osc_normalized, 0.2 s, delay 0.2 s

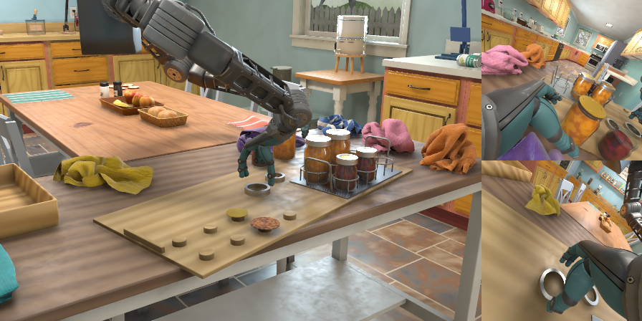R 337 -422 52, 0 0 -100, -50 86 1, 80, tips 15 -1 124, 24 94 125, 6 94 126, -10 40 66. L 536 -98 90, -41 -73 -55, -87 50 -1, 96, tips 15 9 124, 21 -102 125, 4 -102 126, -12 -103 122. Base. Camera -42 -1648 496, 25 92 -30, 97 -26 1

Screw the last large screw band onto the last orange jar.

[0.001, 0.000, -0.041, 0.000, 0.000, 0.000, -0.66, 0.000, 0.000, 0.000, 0.000, 0.000, 0.000, 0.000, 0.000, 0.000, 0.000, 0.000, 0.000, -0.068, -0.113, -0.084, 0.000, 0.000, 0.000, -0.98, 0.000, 0.000, 0.000, 0.000, 0.000, 0.000, 0.000, 0.000, 0.000, 0.000, 0.000, 0.000, 0.000, 0.000, 0.000]
